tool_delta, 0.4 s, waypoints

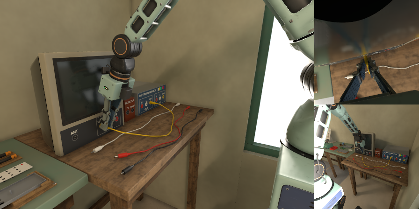R -175 262 631, -32 93 18, 51 1 86, 11. Camera 318, 0 29 96, 100 0 0

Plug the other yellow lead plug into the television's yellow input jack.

R495501498500501500489
